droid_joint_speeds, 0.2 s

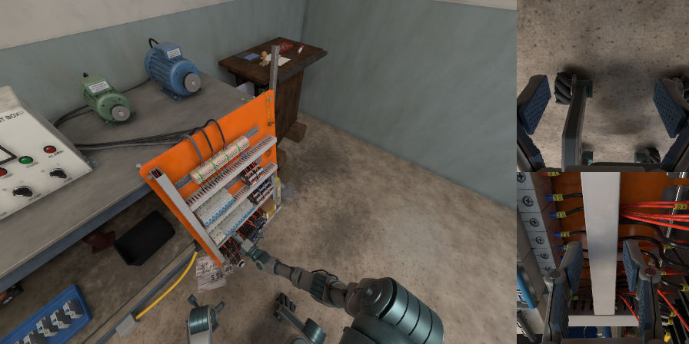R joints 32 8 -19 54 36 27 68, 643 -223 323, 99 1 -13, -13 -2 -99, 39. L joints 33 8 -35 95 10 -97 35, 444 82 336, 0 0 -100, 0 -100 0, 96. Torso joints 64. Base. Head -48 52. Camera 316 -57 1325, 41 -46 -79, -74 -67 0

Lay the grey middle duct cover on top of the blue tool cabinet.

[0.07, -0.01, -0.03, -0.11, -0.01, 0.03, 0.03, 0.59, 0.00, 0.00, 0.00, 0.00, 0.00, 0.00, 0.00, 0.00, 0.000, 0.000, 0.000, 0.00, 0.00, 0.00]
